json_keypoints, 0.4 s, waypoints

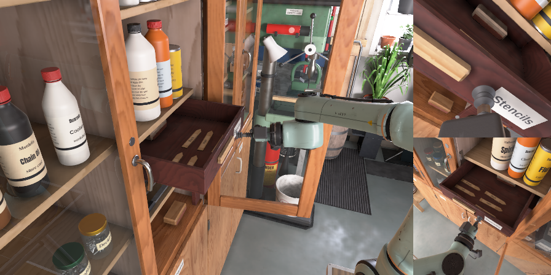R 705 -226 1408, 98 12 -16, 20 -61 77, 40. Camera 523 510 1856, 30 -80 -52, -94 -35 0
{"arm": {"points": [587.0, -240.7, 1427.3, 698.5, -207.9, 1384.9, 710.6, -244.3, 1431.0]}}

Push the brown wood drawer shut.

{"arm": {"points": [637.5, -239.9, 1418.8, 750.4, -208.3, 1379.4, 760.9, -246.1, 1424.8]}}
